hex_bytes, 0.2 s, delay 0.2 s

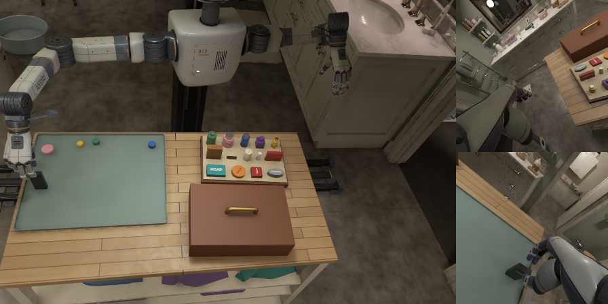R -489 1033 681, 1 100 0, 14 0 -99, 27, tips 15 26 124, 24 68 125, 6 67 125, -10 40 66, -21 39 59. L 532 854 1085, 0 100 0, -34 0 94, 96, tips 15 12 123, 21 -106 124, 4 -106 125, -13 -107 122, -28 -104 102. Base. Camera 1153, 12 77 62, 99 -15 0

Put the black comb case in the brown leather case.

8037F48A07FF7FD81CB77800800800800800800800800800800800800800800800800800800800800800000800800800800800800800800800800800800800800800800800800
